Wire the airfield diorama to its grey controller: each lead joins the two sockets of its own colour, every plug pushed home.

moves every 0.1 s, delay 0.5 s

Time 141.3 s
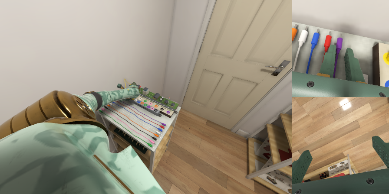C542 R612551194500600499437501577110e565480141 L445647417438565544558500581018e439583339 E550542

L500502500
hold
hold
L500500500500499500482
hold
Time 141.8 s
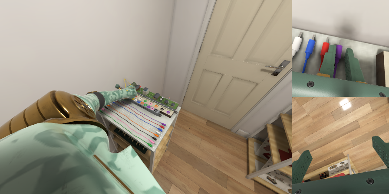C542 R612551194500600499437501577110e565480141 L440650420438565544558500581018e441583340 E550542

hold
hold
hold
hold
hold
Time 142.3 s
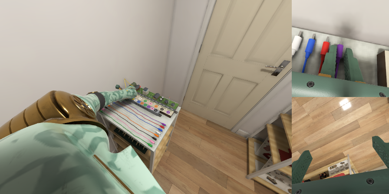C542 R612551194500600499437501577110e565480141 L440651420438565544558500582011e442583340 E550542

hold
L499501500
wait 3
L501485498501498498500
L504468497504495495500
L508453496509489490500
L512447494513484486500
L517445493515482483500
L521445493516482482500
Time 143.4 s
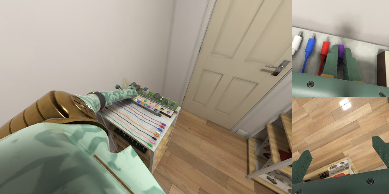C542 R612551194500600499437501577110e565480141 L440651420438565543557500582011e442583340 E550542

L526446492516483481500
L531448491516484480500
L536450491515486478500e502498503
L541452491515487477500
L546456491513488475500
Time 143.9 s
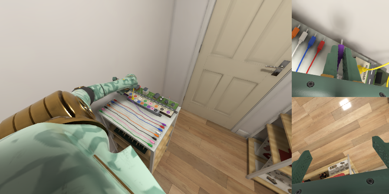C542 R612551194500600499437501577110e565480141 L447626417444571543535473590011e431576340 E550542

L550460491511489474500
L554464491510490473500
L558469491508491472500
L560477490505492471500
L561484489503493471500
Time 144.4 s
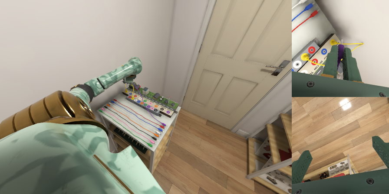C542 R611551194500600499437501577110e565480141 L465600412461577550496444582011e430574341 E550542

L560496487502493471500
L555508484500492471500
L537529481498492471500
L517545479496492471500e482538465
L499554479495492471500e469541453
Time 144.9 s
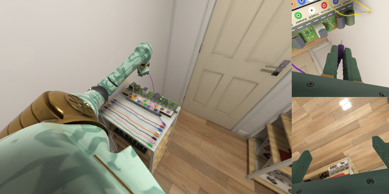C542 R612551194500600499437501577110e564480141 L494585407491582556454447571011e445579344 E550542

L489555481495492474500e467537448
L484557482497494484500e470529450
L484558483499497493500e477522456
L488554486e485515465
L492547490e491510474
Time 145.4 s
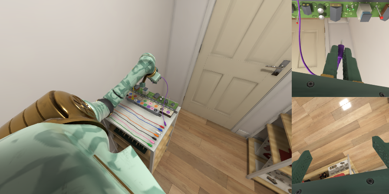C542 R612551194500600499437501577110e564480141 L513597397526580555424482563011e450591336 E550542

L496535494e496506484
L498526497e499504490
L499514499e500502496
Le500500499
hold
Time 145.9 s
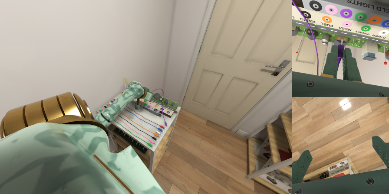C542 R612551194500600499437501577110e565480141 L506626390538575554418500557011e437605312 E550542

hold
hold
L501501499
L501503498
L500505498
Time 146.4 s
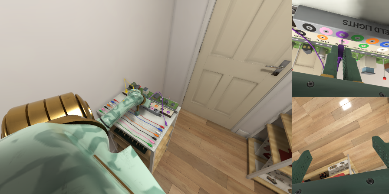C542 R612551194500600499437501577110e565480141 L505635389538575554418500558011e436607307 E550542

L500506499
L500506500
L500506500
hold
hold
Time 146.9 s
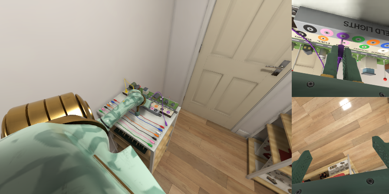C542 R612551194500600499437501577110e565480141 L506636388538575554418500558011e436607307 E550542

hold
L500505499
L500510499
L499515499
L499516499
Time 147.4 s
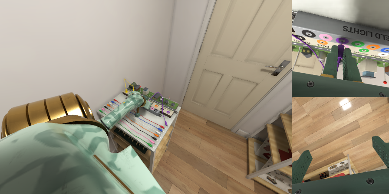C542 R612551194500600499437501577110e565480141 L506638388538575554418499557011e436608306 E550542

L499516499
L500512499
L500505499
L500498499497501502510
L501497500497501501507
L501495501
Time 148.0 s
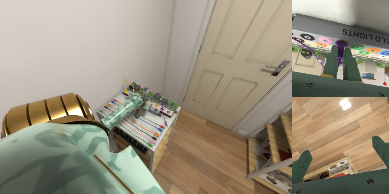C542 R612551194500600499437500577110e565480142 L506640389539574556418499557011e436608306 E550542

hold
hold
hold
hold
hold
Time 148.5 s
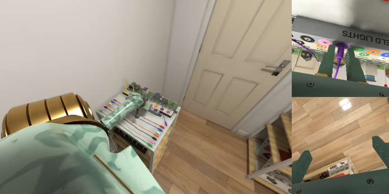C542 R612551194500600499437501577110e565480141 L506640388538575554419500558018e435608306 E550542

L494488491
L488477483499499501500
L486470476493496502500
L490470472485493504500
L499477469478491505500
L509486470475489506500
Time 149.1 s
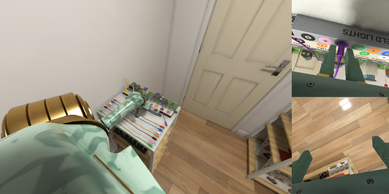C542 R612551194500600499437501577110e565480141 L506640388538575553419500558018e436607306 E550542

L520494473473488507500
L527498477472488508500
L532501482472488508500e531479545
L533504486473488507500e523469549
L532506490473488507500e523466546
